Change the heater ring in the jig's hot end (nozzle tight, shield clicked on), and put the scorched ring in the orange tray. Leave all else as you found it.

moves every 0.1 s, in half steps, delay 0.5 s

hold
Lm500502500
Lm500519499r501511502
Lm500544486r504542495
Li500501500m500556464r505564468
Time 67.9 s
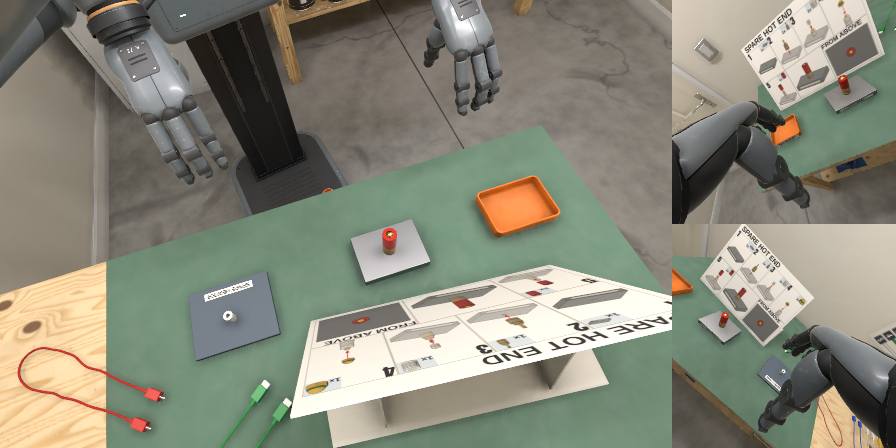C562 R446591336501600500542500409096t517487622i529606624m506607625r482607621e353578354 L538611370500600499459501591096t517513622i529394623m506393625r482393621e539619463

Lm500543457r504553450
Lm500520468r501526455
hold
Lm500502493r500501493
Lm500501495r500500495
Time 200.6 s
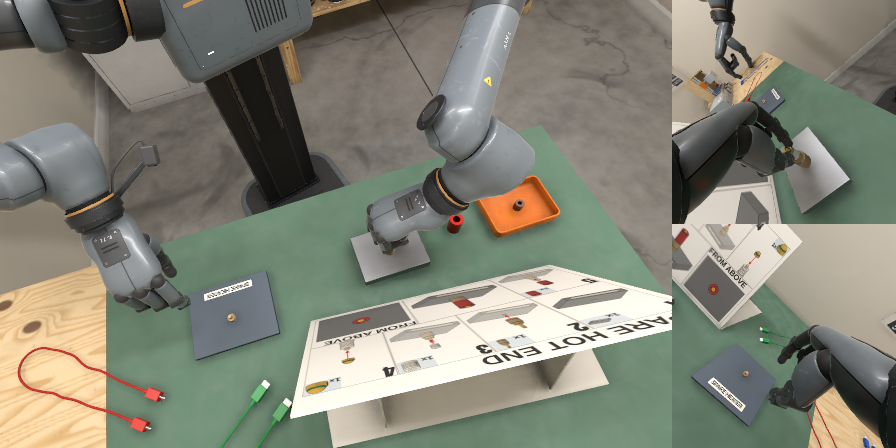C562 R429622292502600495542495409024t517518623i526574625m506544575r487541567e339554353 L510637314495600499600505500000t517464624i525442624m506455564r487458557e548578394

hold
hold
hold
hold
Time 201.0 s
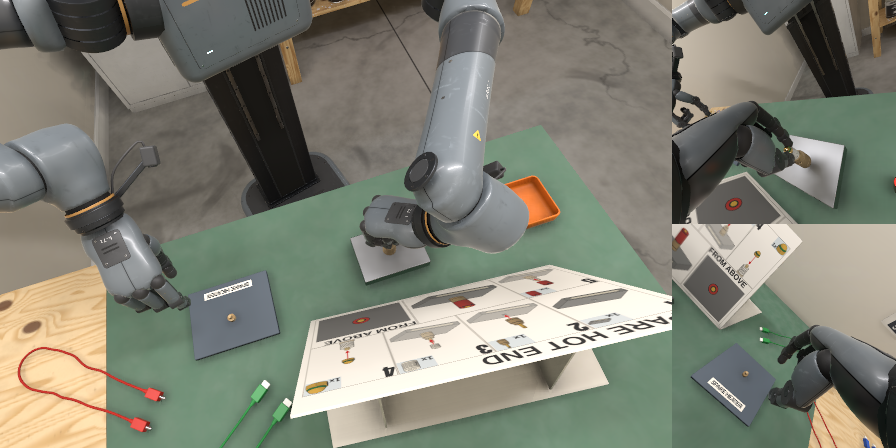C562 R429622292502600495542495409024t517518623i526574625m506544575r487541567e339553353 L509637314495600503583505445000t517464624i525441624m506455564r487458557e535580382

L500500500500500500500
hold
hold
hold
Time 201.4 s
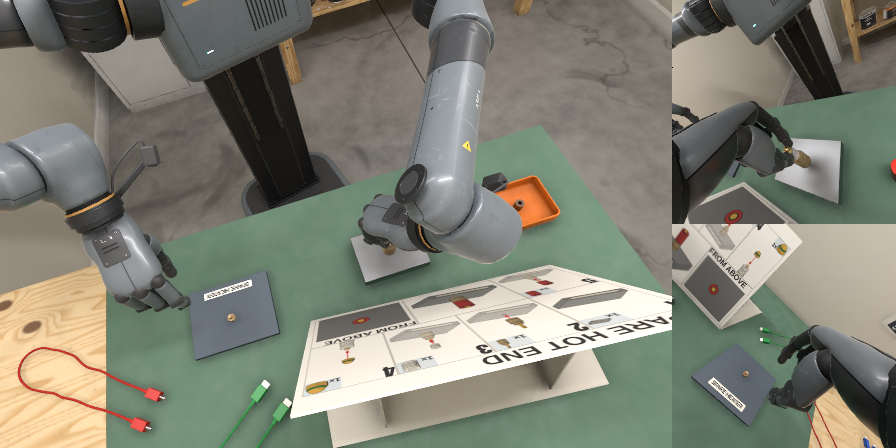C562 R429622292502600495542495409024t517518623i526574625m506544575r487541567e339553353 L509637314495600503582505443000t516464623i525441624m506455564r487458557e534580381

L500500500
hold
hold
hold
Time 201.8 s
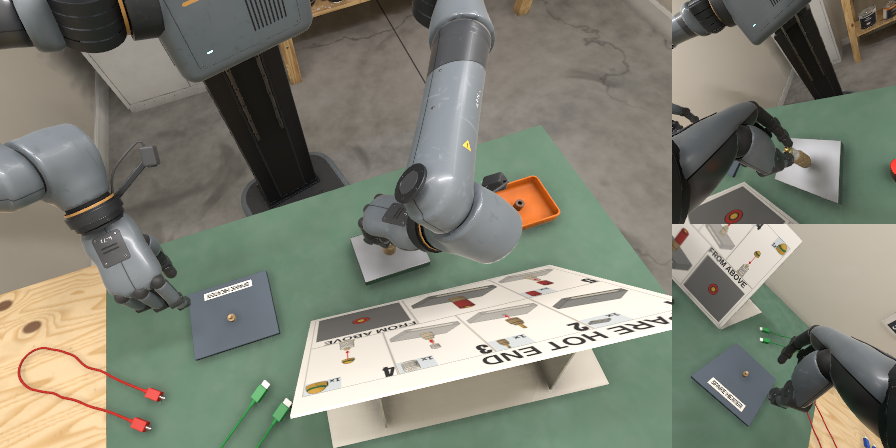C562 R429622292502600495542495409024t517518623i526574625m506544575r487541567e339553353 L509637314495600503582505443000t516464623i525441624m506455564r487458557e534580382

L498502500500498500500t502491497i499509497r500499499
L496504501500496500500t501497499i500503499r500500499
L496504501502494500500t500501500i500499500r500501500
L498502500502490500500t500501500i500498500r500501501
L498502498500476500500t500501500i500497500
L500502500500458500500t500502500i500497500
L502502502500432500500t501508500i501493500m500501502r500500502e567496558
L504500501500410500500t501508499i500495500m500501506r500501505
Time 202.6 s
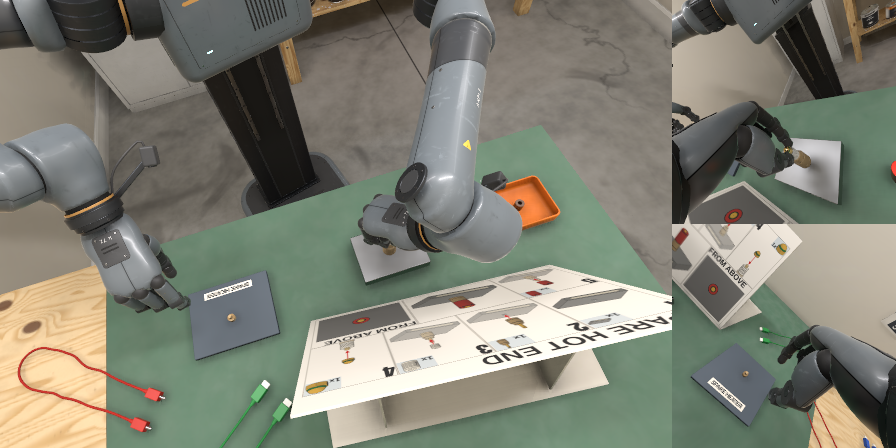C562 R429622292502600495542495409024t517518623i526574625m506544575r487541567e339553353 L509637314496600503583505444000t516465624i525441624m506455564r486458556e535580382

L505498503500400500500t501507500m500502507r500501505
L503498504498400500500t501502500m500501507r500501506e566470588
L501498504498402500500m500500506r500500505
L500498502498406500500e533440565
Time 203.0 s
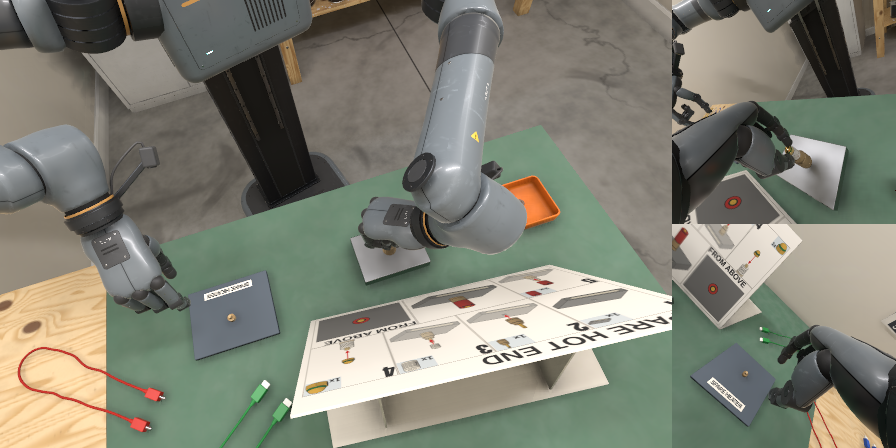C562 R429623292502600495542495409024t517518623i526574625m506544575r487541567e339554353 L509637313496600502594505466005t515467624i525438624m506455564r487458558e544580389

L500500502498418500500t500499500r500500502e516430544
L500498502498430500500
L501500504500438500500e506472523
L499500504500438500500e515522526
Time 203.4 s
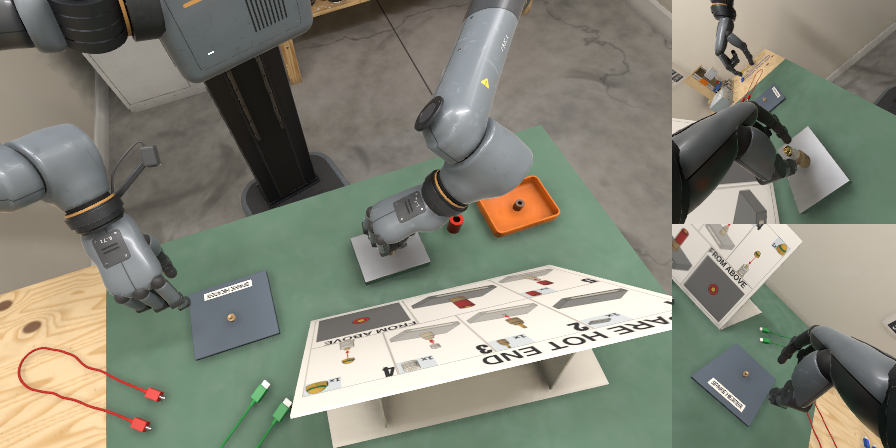C562 R429622292502600495542495409024t517518623i526574625m506544575r487541567e339553353 L510637314496600499592504538013t517475623i525433624m506457571r487460564e558574407

L499502504498432498500e516556520
L500500502498424498500
L500500500498412498500
L498500500498404498500
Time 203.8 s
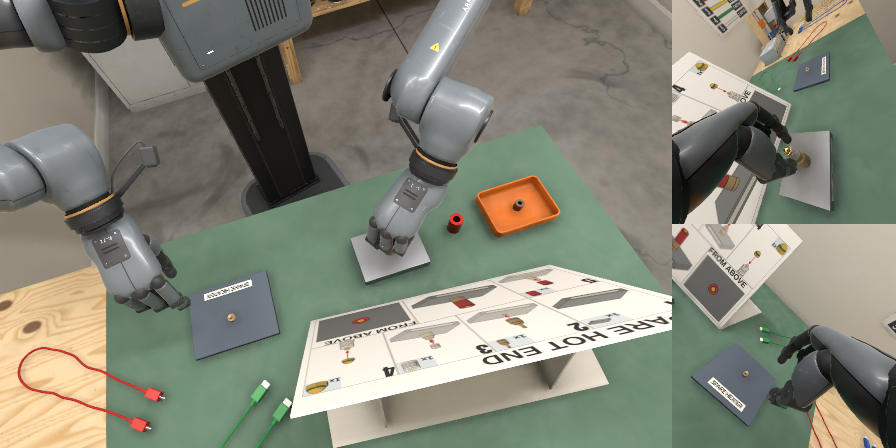C562 R429622292502600495542495409024t517518623i526574625m506544575r487541567e339553353 L510637314497600497556504583012t517474624i525433624m506456574r487460567e560563414

L498500500500400498500e474524440
L498500502500400498500
L498498502499410496500
L498498502501426496500e457510436
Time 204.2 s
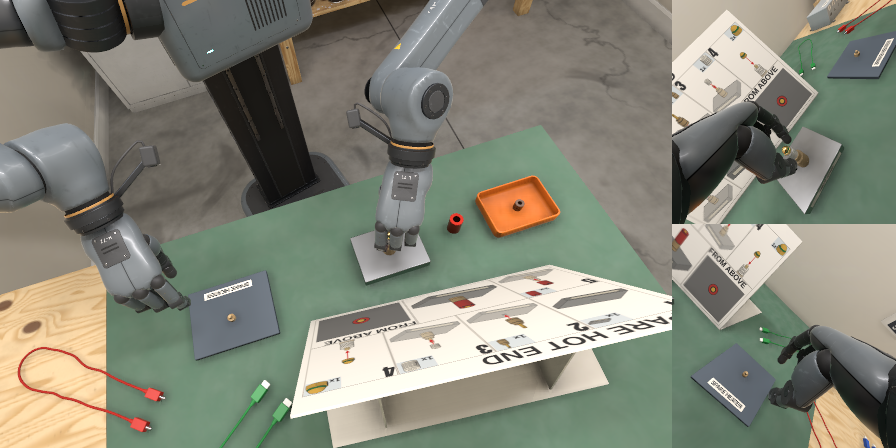C562 R429622292502600495542495409024t517518623i526574625m506544575r487541567e339553353 L510637315499600496506504600012t517474624i525433624m506456574r487460567e561573415

L500498502502454498500
L500500500502482498500
hold
hold
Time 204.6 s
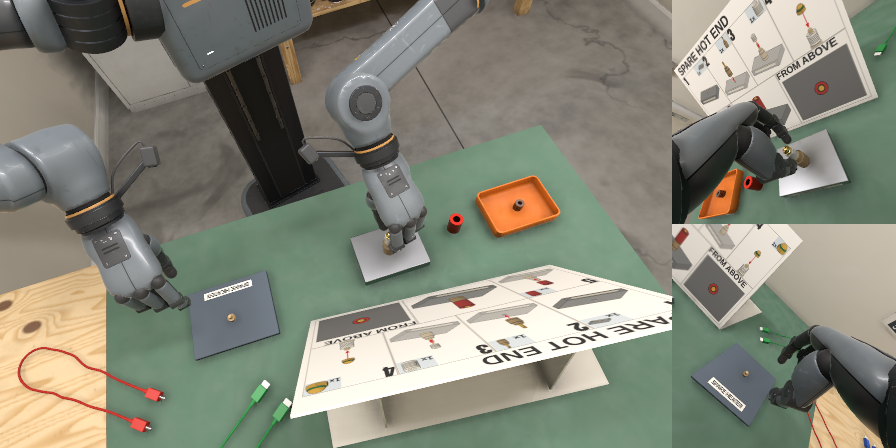C562 R429622292502600495542495409024t517518623i526574625m506544575r487541567e339554353 L510637315502600495437505578012t517474624i525433624m506456574r487460567e555579402

L500500500500502500500t500499500
L500500500500504500500t500495500i500503500
L502500500500504500500
L500500500500504500500t500496500i500503500
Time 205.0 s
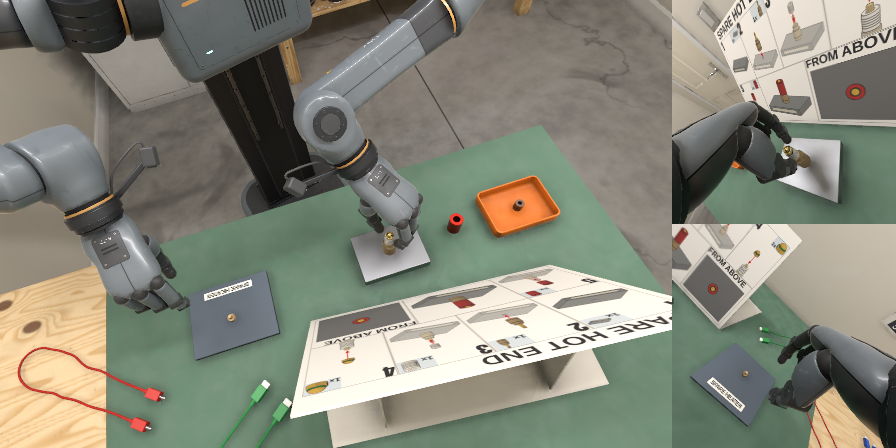C562 R429622292502600495542495409024t517518623i526574625m506544575r487541567e339553353 L509637315504600496418505558012t517473624i525433624m506456574r487460567e551579397

L500500502500504500500t500496500i500503500
L500500502500504500500t500496500i500503500
L500500500500504500500t500496500i500503500
L500500500500506500500t500501500i500504500
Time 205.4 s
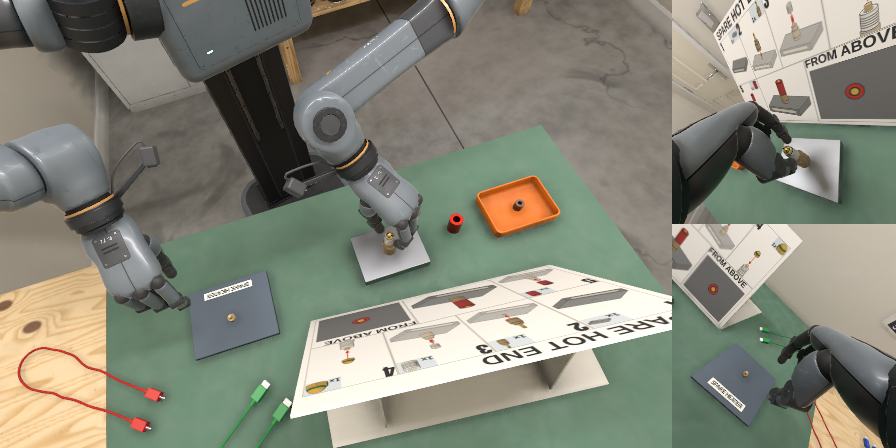C562 R429622292502600495542495409024t517518623i526574625m506544575r487541567e339553353 L510637315504600496419506559009t517471624i525435624m506456574r487460567e551579397

L502500500500512500500t500498499i500501499
L502500500500518500500t501492498i500506498m500500498r500500498
L502500500500534500500t501486495i499510496m500500497r500500497
L502500500500554500500t502485495i499512496
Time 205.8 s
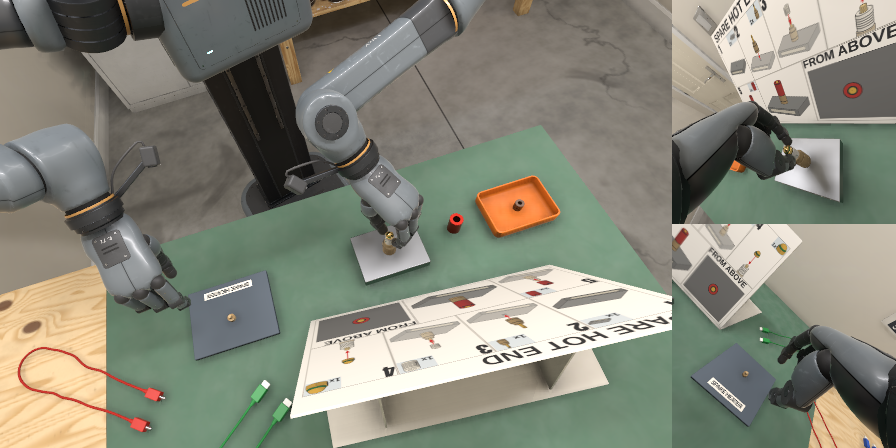C562 R429622292502600495542495409024t517518623i526574625m506544575r487541567e339553353 L510637316504600496421506561003t517467624i525438625m506456574r487460567e552579398

L502500498500578502500m500500497r500500497e536482559
L502500498500596502500m500500497r500500497
L502500498500604502500t503488496m500500497
L501502496500602502500m500500497r500500497e517462542
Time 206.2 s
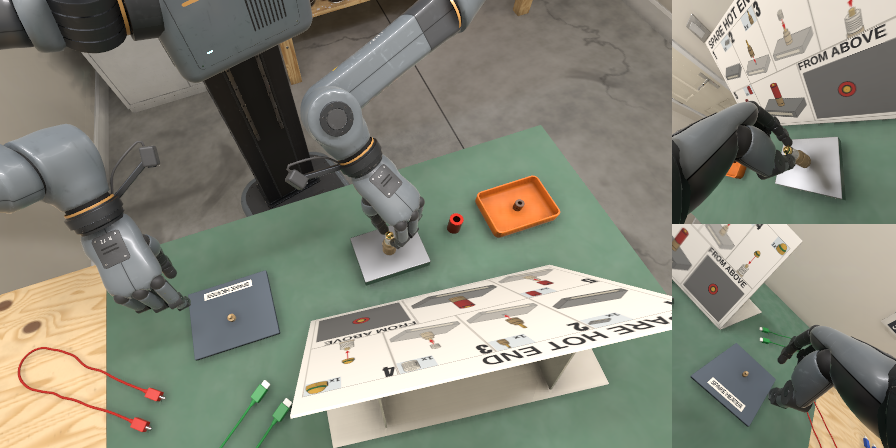C562 R429622292502600495542495409024t517518623i526574625m506544575r487541567e339553353 L510637315504600496429506570001t517466623i525440624m506456574r487460566e554578402

L501502496500588502500m500500497e503444516
L501500496498572502500
L501500496500562502500m500500497r500499497
L501502496500560502500
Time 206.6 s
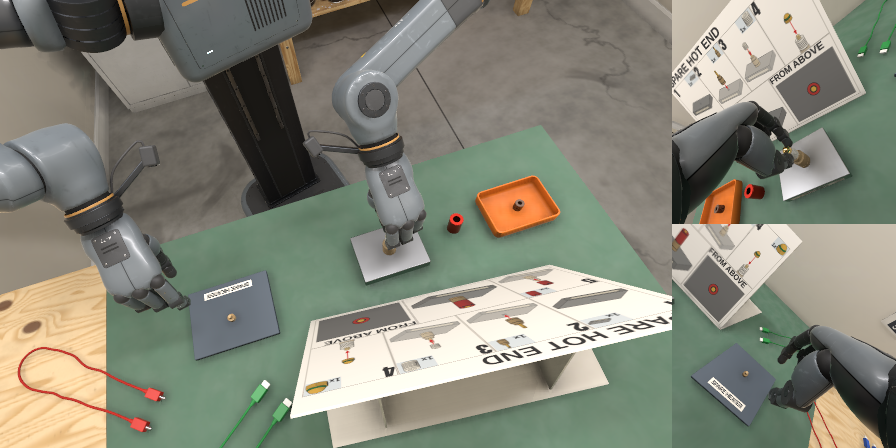C562 R429622292502600495542495409024t517518623i526574625m506544575r487541567e339553353 L510637315501600495482505598000t516464623i525441624m506456570r487460562e561574414

L499502496500564502500e494526479
L497500496500564502500m500499498r500499499e498568478
Re500500498 L497502496500568502500e491580471
L497502496500582502500
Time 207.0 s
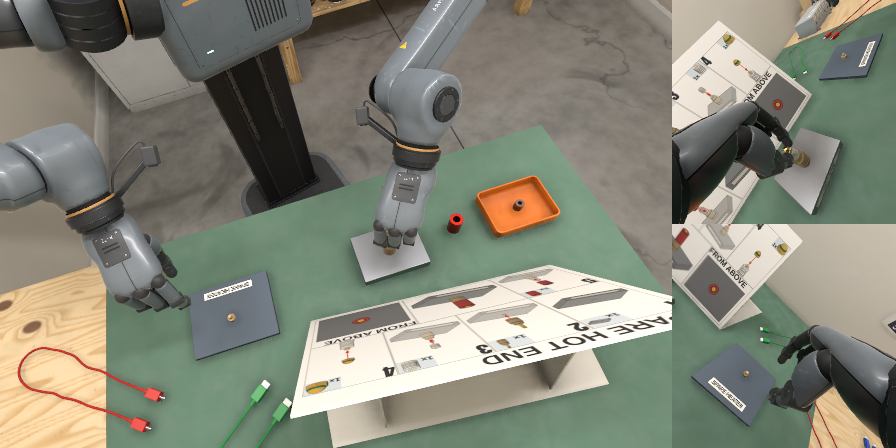C562 R429622292502600495542495409024t517518623i526574625m506544575r487541567e339553353 L510637315498600495542505590000t516464623i525441624m506456567r487460559e561565415

L495502497502596502500
L495502497502590502500
L496502499500572502500
L496502501500540502500
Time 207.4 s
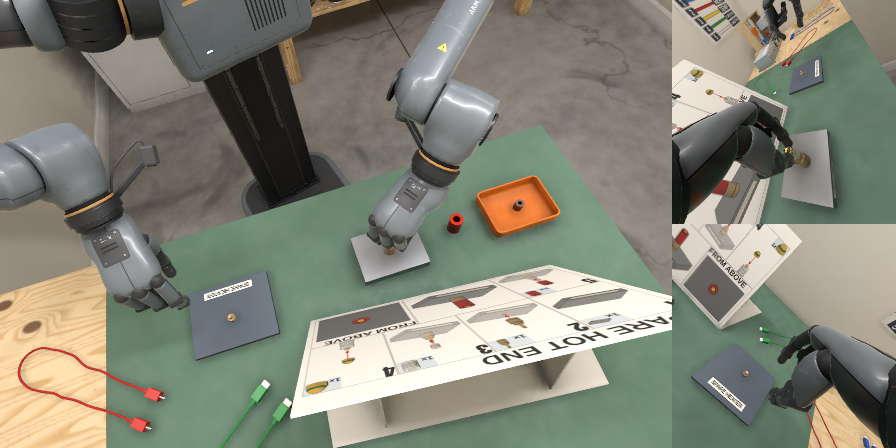C562 R429622292502600495542495409024t517518623i526574625m506544575r487541567e339553353 L510637314496600497579505562000t516465623i525442624m506455564r487458557e559575410

L496502501502514500500
hold
hold
L498502502t502491497i499508497r500499500
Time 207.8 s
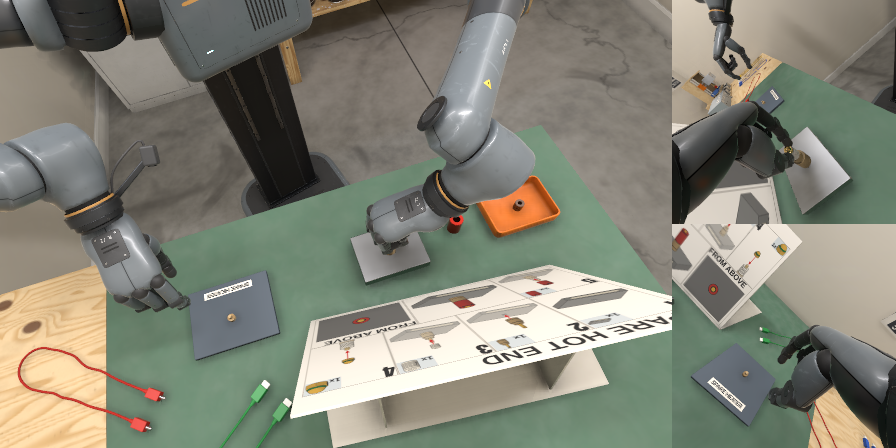C562 R429622292502600495542495409024t517518623i526574625m506544575r487541567e339553353 L510637314495600500600505503000t517464623i525441624m506455563r487458557e550582396

L500502502500496500500t501497499i500503499r500499500
L500502502500494500500t500501500i500499500r500501500
L500502502500490500500t500501500r500501500
L500502502500474500500t500502500i500498500e520492523
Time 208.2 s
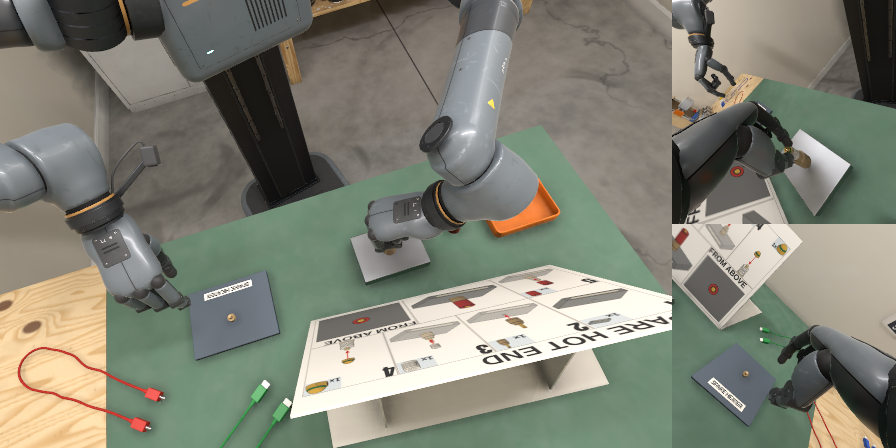C562 R429622292502600495542495409024t517518623i526574625m506544575r487541567e339553353 L510637314495600500599505491000t516464623i525441624m506455563r487458557e548583394

L500502502500456500500t500502500i500497500
L502500502500430500500t500503500i500496500
L504500501500408500500t501503500e547468573
L502498502500410500500i500499500e535448565
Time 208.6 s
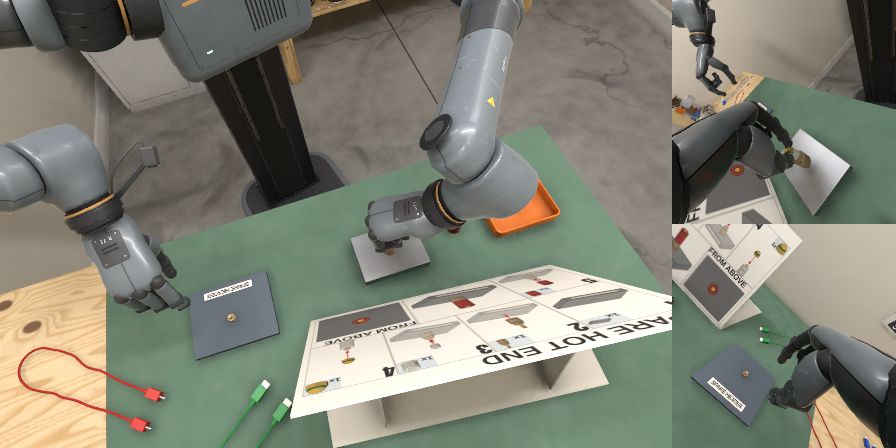C562 R429622292502600495542495409024t517518623i526574625m506544575r487541567e339553353 L510637314495600500600505494002t516466623i525440624m506455563r487458557e549583396

L500498502498422500500t501503500m500501504r500501503
L498498502498430498500i500499501m500501507r500501505
L498500502500432500500t500503501i500498501m500501508r500502506
L496500503500434500500m500500507r500501506e513516526
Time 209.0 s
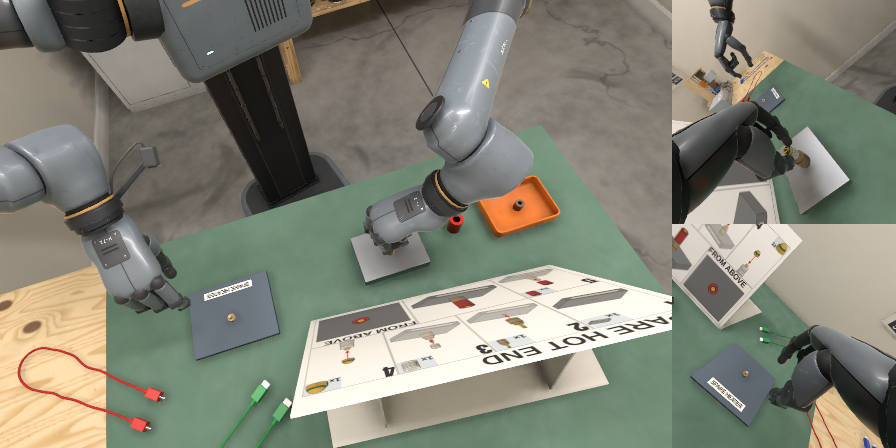C562 R429622292502600495542495409024t517518623i526574625m506544575r487541567e339554353 L510637314496600499593504535006t516468623i525437624m506455563r487458557e558578407

L496500503498436500500i500499500m500500505r500500505e511560518
L500500502498424498500e501590508
L500500502500406498500
L500498500498404498500m500500501r500500501
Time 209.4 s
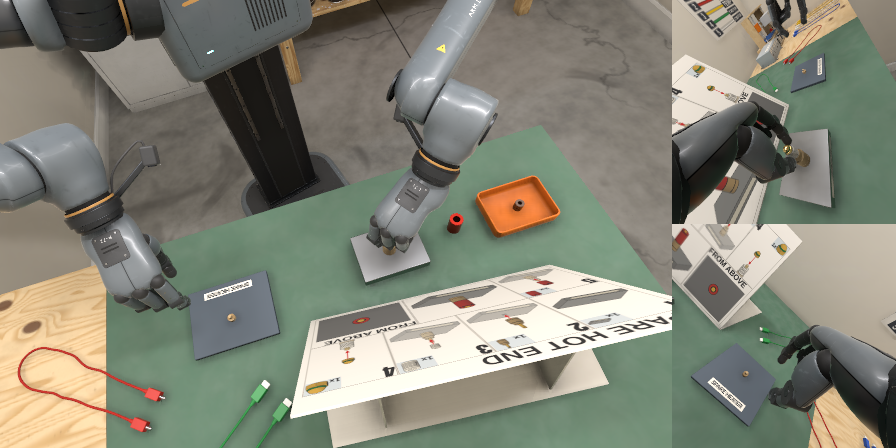C562 R429622292502600495542495409024t517518623i526574625m506544575r487541567e339554353 L510637314498600497558504581009t517471623i525436624m506456568r487459560e561569415

L498498500498420498500
L498500500500446498500
L500500500500476498500
hold
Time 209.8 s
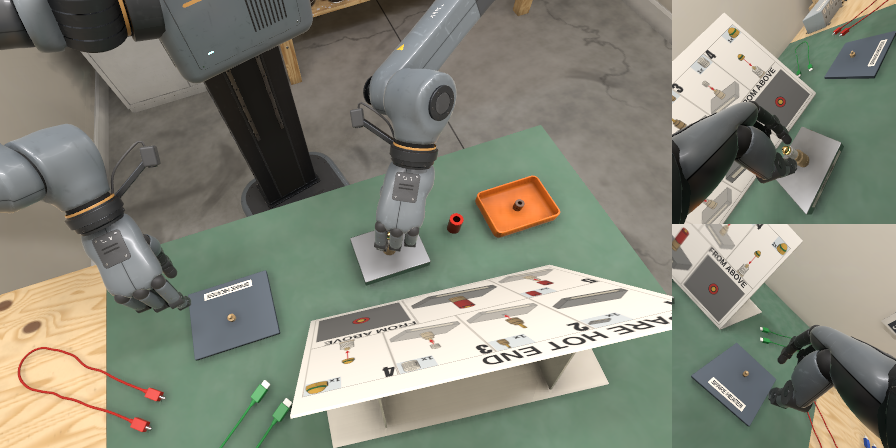C562 R429622292502600495542495409024t517518623i526574625m506544575r487541567e339553353 L510637315499600496508504600011t517473624i525434625m506456574r487460566e562584417

hold
Lt500499500
L502500500502502500500t500494500i499504500
L502498500502504500500
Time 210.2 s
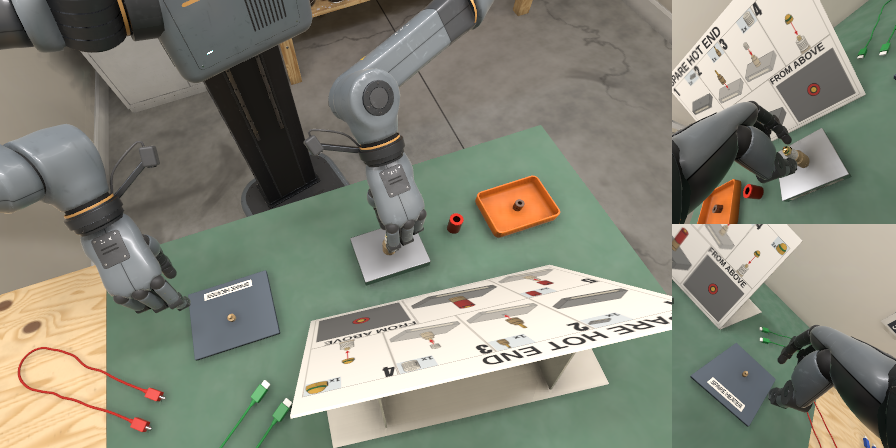C562 R429622292502600495542495409024t517518623i526574625m506544575r487541567e339553353 L510637315502600495459506591012t517473624i525434625m506456575r487460566e558589411

L502496500500504500500t500494500i499504500
L502498500500504500500t500495500i499505500
L500500500500504500500t500496500
L500500500500504500500t500500499i499505500
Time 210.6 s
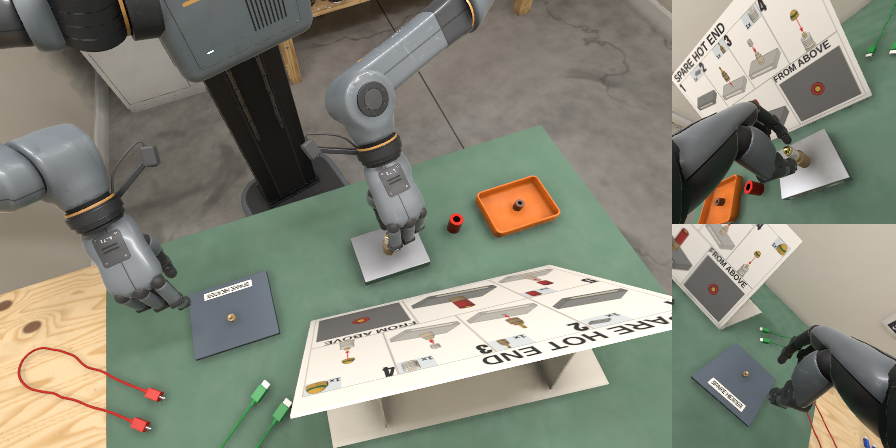C562 R429622292502600495542495409024t517518623i526574625m506544575r487541567e339553353 L510637315502600495458506591011t517473624i525434625m506456575r487460567e558589410

L500500500500504500500t501494498i500504498m500500499
L500500500500506500500t501489496i499509496m500500497r500500497
L500500500500512500500t502484495i499512494
L500500500500518500500i499512495m500500497r500500497
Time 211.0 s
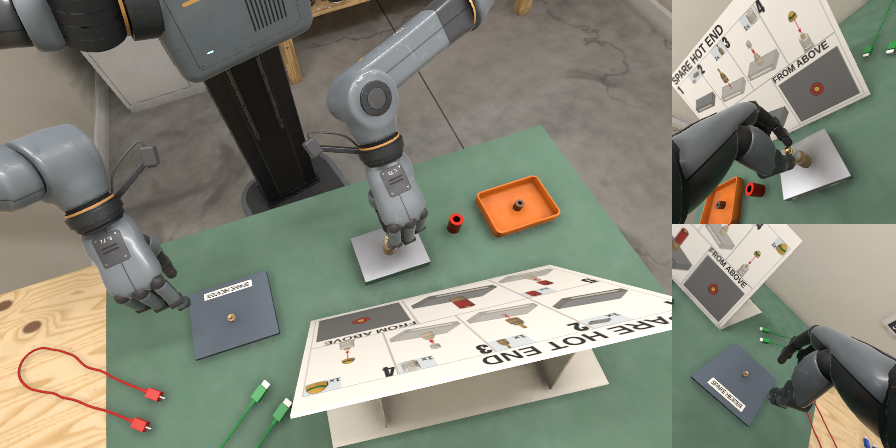C562 R429622292502600495542495409024t517518623i526574625m506544575r487541567e339553353 L510637315502600495461505592002t516467624i525440625m506456575r487460567e559588411

L502500500500534500500m500500497r500500497
L502500498500550502500t504487496m500500497r500500497
L502500498498556502500m500500497
L502500498500556502500m500500497r500500497
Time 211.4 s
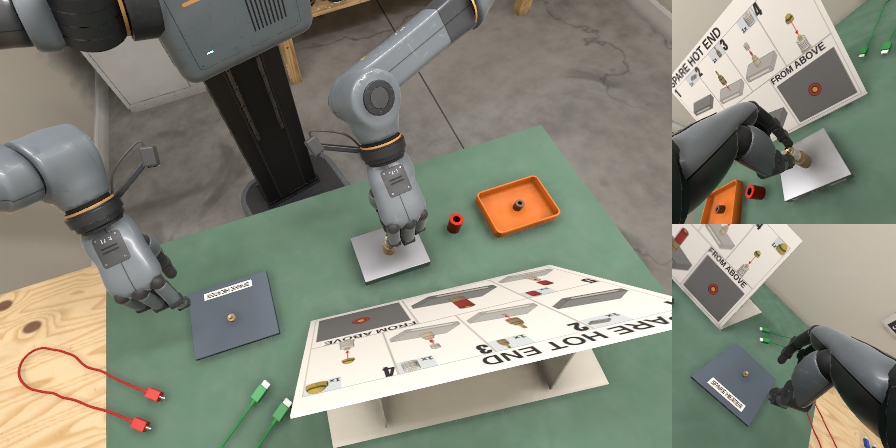C562 R429622292502600495542495409024t517518623i526574625m506544575r487541567e339553353 L510636315502600495465505594000t516465623i525442624m506456573r487460565e559588412

L502502498500556500500e508466513
L500502498500558500500m500500497r500499497
L502500498500560502500
L502502498500558502500
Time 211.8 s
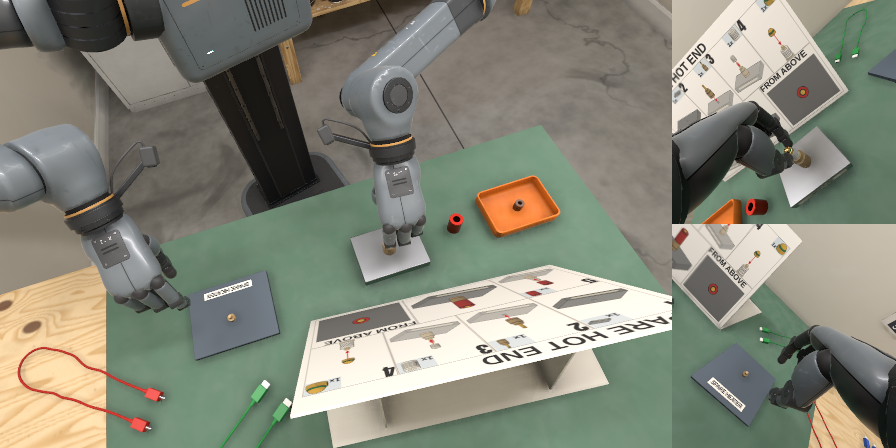C562 R429622292502600495542495409024t517518623i526574625m506544575r487541567e339553353 L510636315500600495493505600000t515465623i524442624m506456569r487460561e562585417

L500500498500538500500m500499498r500499499
L500500500500514500500
hold
hold
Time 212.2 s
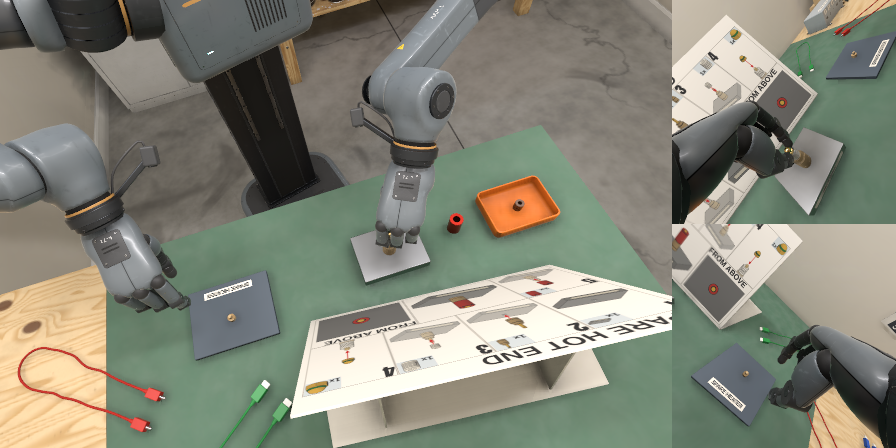C562 R429622292502600495542495409024t517518623i526574625m506544575r487541567e339554353 L510636314499600495535505593000t516465623i524442624m506456566r487459558e562579418

L500500500500516500500
L498500500500534500500
L500502500500546500500
L500502500500552502500
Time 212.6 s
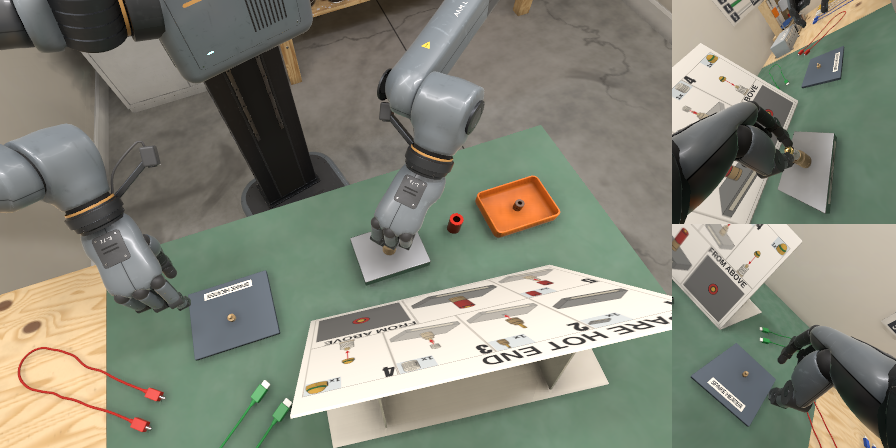C562 R429622292502600495542495409024t517518623i526574625m506544575r487541567e339554353 L510636314497600496556505583000t516464623i525442624m506455564r487458557e562578417

L498500500500552502500
L498500500500552500500
L498500500500552500500
L498502500500552500500
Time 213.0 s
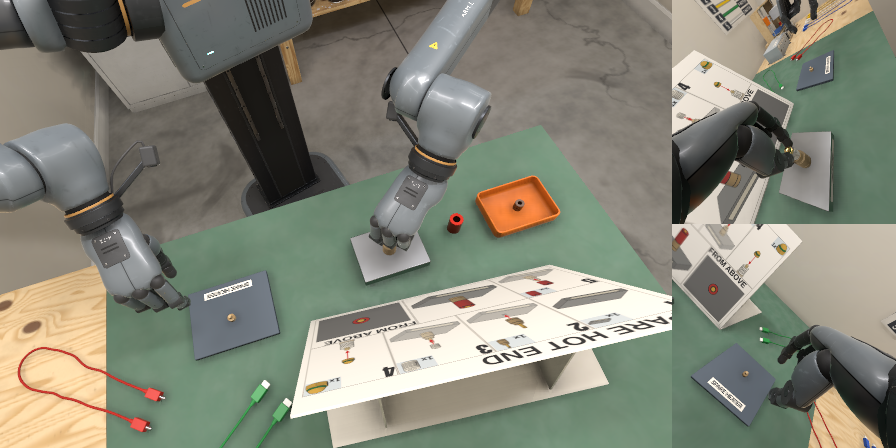C562 R429622292502600495542495409024t517518623i526574625m506544575r487541567e339554353 L510636314497600496568505573000t516464623i525442624m506455564r487458557e561579414

L498502500500552500500e470506452
L498500500500552500500
L498502500500540500500
L498502500502528500500
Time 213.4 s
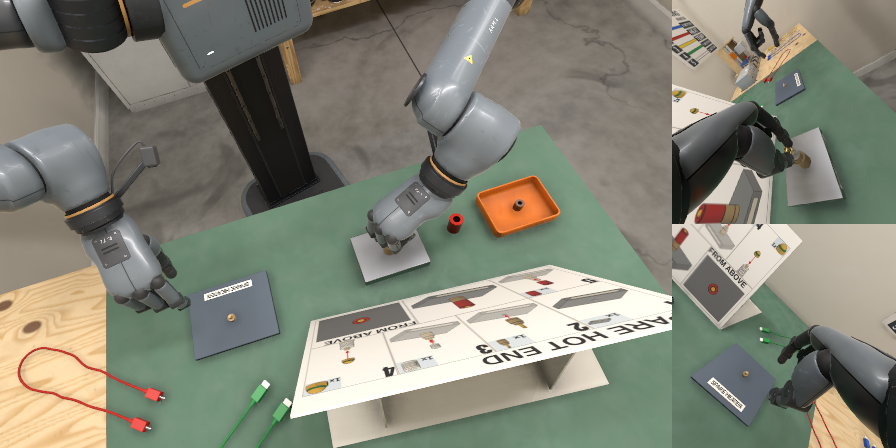C562 R429622292502600495542495409024t517518623i526574625m506544575r487541567e339554353 L510636314495600498591506541000t516464623i525442624m506455564r487458557e557583407

hold
L500500500500504498500
hold
hold
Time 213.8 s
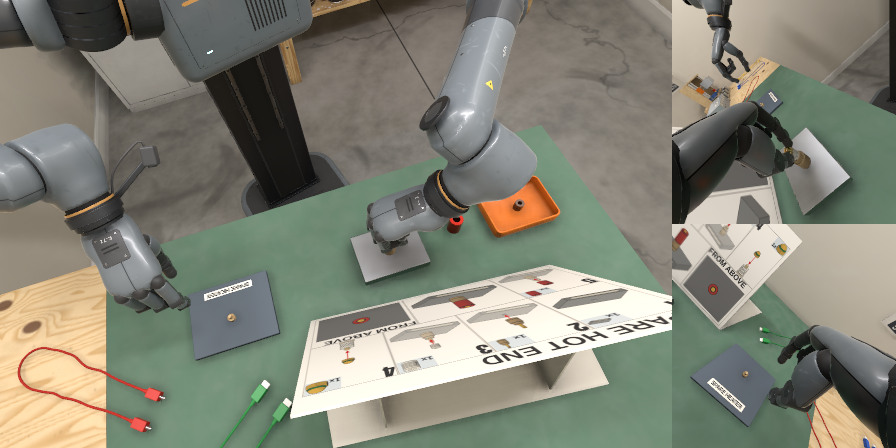C562 R429622292502600495542495409024t517518623i526574625m506544575r487541567e339553353 L510637314494600499600506505000t517465623i525442624m506455564r487458557e551585398

Lt501493498i500506498
Lt499500500i500501500
Lt500501500i500499500
Lt500502500i500499500
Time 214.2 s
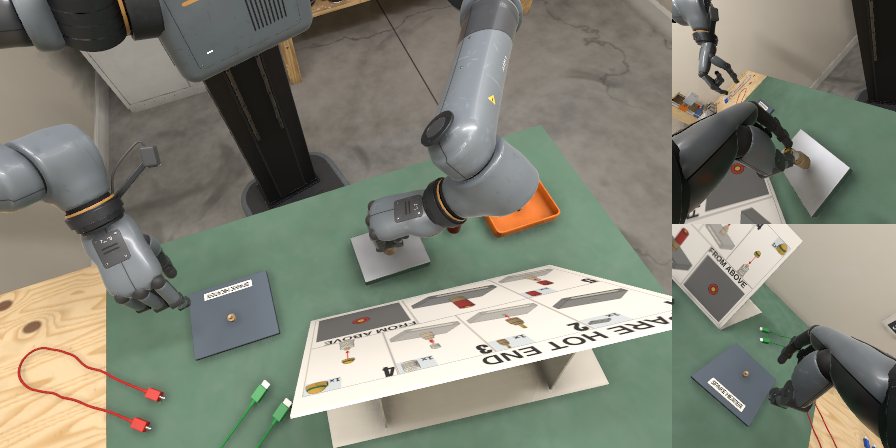C562 R429622292502600495542495409024t517518623i526574625m506544575r487541567e339553353 L510637314495600500600505495000t517465623i525441624m506455564r487458557e549585396

Lt500502500i500498500
Lt500502500i500497500
Lt500507500i500494500m500501504r500501504
Lt500506500i500496500m500501507r500501505
Lm500502508r500501505
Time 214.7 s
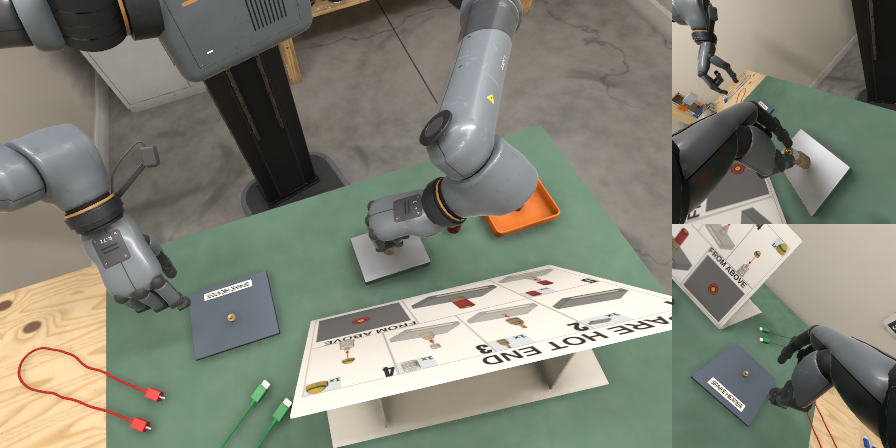C562 R429622292502600495542495409024t517518623i526574625m506544575r487541567e339553353 L510637314495600500600505496003t516467623i525440625m506455564r487458557e549585396

Lm500500506r500501505
Lm500500504r500501505
Lm500499503
hold
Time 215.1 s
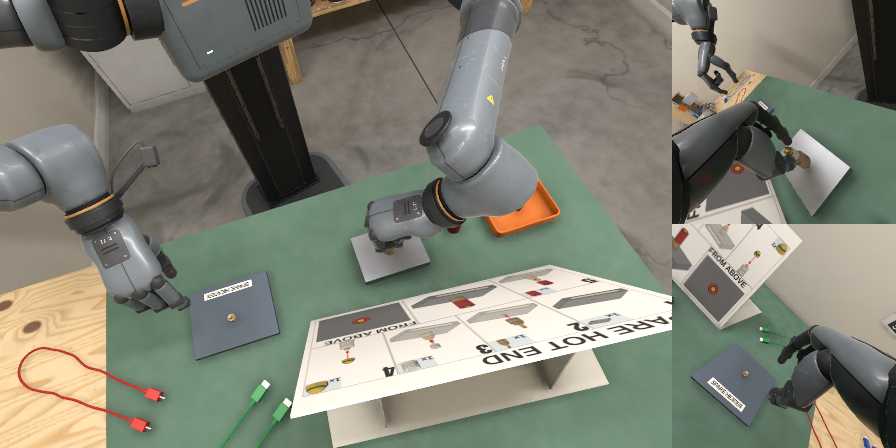C562 R429622292502600495542495409024t517518623i526574625m506544575r487541567e339553353 L510637314495600500600505496010t517472623i525435624m506456567r487459560e549585396

Li500499500
hold
hold
L500482500t500506500i500494500
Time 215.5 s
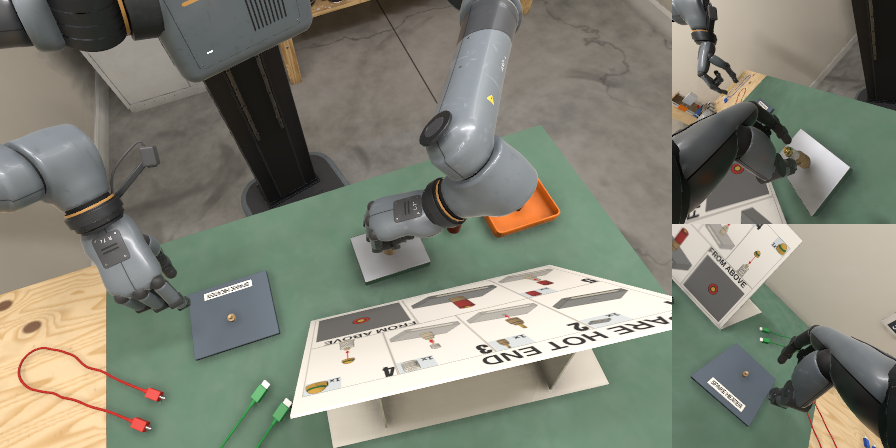C562 R429622292502600495542495409024t517518623i526574625m506544575r487541567e339553353 L510637314495600500600505496012t516474623i525434625m506456574r487460566e549585396

L502464502500496500500t501509500i501491500
L517460505500476500500
L533468513500454500500e545474559
L550484520500432500500t500502500
L559498525500418500500
L561506524500412500500
